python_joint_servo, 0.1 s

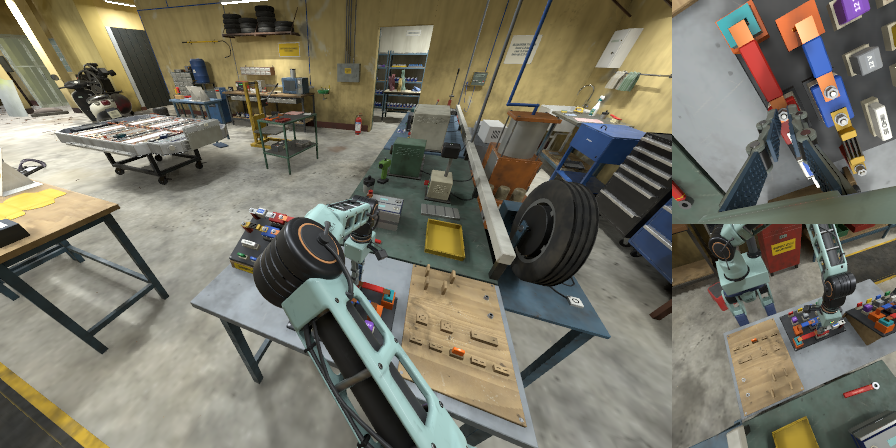R joints -69 60 -63 87 57 68 96, 506 294 84, 0 1 -100, -98 18 0, 12. Torso joints 399. Base. Camera 1 168 691, 75 30 -59, 37 -93 0
arm.servo_j([-1.201, 1.056, -1.095, 1.523, 0.997, 1.190, 1.670])
arm.gripper.move(0.012)
torso.move(0.399)
base.move(0.000, 0.000, 0.000)

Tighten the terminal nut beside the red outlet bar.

arm.servo_j([-1.228, 1.104, -1.161, 1.517, 1.050, 1.234, 2.156])
arm.gripper.move(0.000)
